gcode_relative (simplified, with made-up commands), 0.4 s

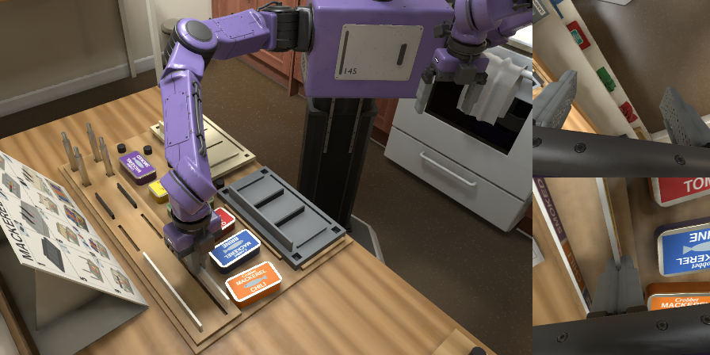R 607 -426 57, 1 -1 -100, -61 79 -1, 4. L 346 96 258, 0 0 -100, 0 100 0, 94. Base. Camera 1132 -341 757, -74 6 -67, 4 100 4

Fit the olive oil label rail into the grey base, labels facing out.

T1 G91 G1 X-64.4 Y68.1 Z30.1 A0.0 B0.0 C0.0 S0.0
